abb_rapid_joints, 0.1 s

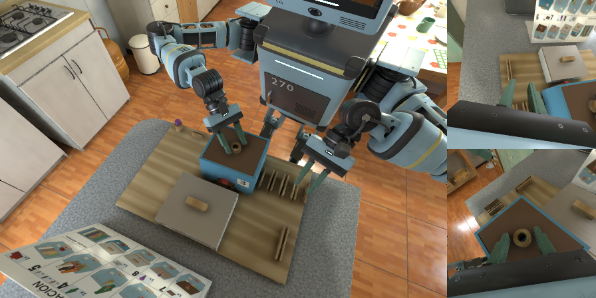R joints 116 46 -91 122 -89 46 8, 445 -41 162, 24 67 -71, 94 -34 0, 50. L joints 109 53 -70 133 64 -91 -111, 473 193 212, 66 -9 -74, -13 -99 0, 26. Torso joints 466. Base. Camera 780 165 743, -43 -33 -84, -58 81 -2
T_ROB_R: MoveAbsJ [116.2,46.1,-91.2,122.3,-89.5,46.0,8.5], vmax, fine, tool0;
T_ROB_R: g_MoveTo 50.3;
T_ROB_L: MoveAbsJ [109.1,52.7,-69.8,132.9,64.3,-90.9,-111.3], vmax, fine, tool0;
T_ROB_L: g_MoveTo 25.8;
Set_torso [465.8];
Set_base [0.0,0.0,0.0];

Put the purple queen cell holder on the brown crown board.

T_ROB_R: MoveAbsJ [117.9,48.0,-90.0,122.9,-87.2,48.3,8.7], vmax, fine, tool0;
T_ROB_L: MoveAbsJ [109.2,52.6,-69.8,132.9,64.3,-90.9,-111.2], vmax, fine, tool0;
